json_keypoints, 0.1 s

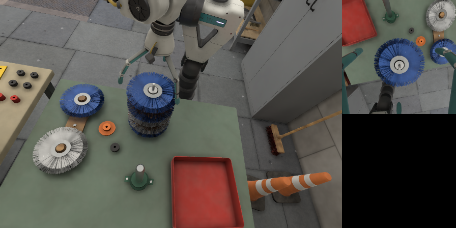R 372 -144 314, 0 -1 -100, -56 -83 0, 175, tips 0 -116 187, 100 58 187, -100 58 186. Base. Camera 785 -73 782, -54 3 -84, -22 96 17
{"arm": {"points": [371.5, -143.3, 433.8, 426.5, -63.4, 313.4, 316.9, -224.6, 314.2], "thumb": [0.0, -115.5, 187.0], "index": [99.9, 57.6, 186.5], "middle": [-99.8, 57.7, 186.4]}, "base": [0.0, 0.0, 0.000]}

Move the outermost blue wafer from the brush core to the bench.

{"arm": {"points": [370.9, -143.9, 393.6, 425.7, -63.4, 273.6, 316.3, -224.7, 273.6], "thumb": [0.0, -114.8, 187.7], "index": [100.0, 57.6, 186.4], "middle": [-99.8, 57.8, 186.3]}}
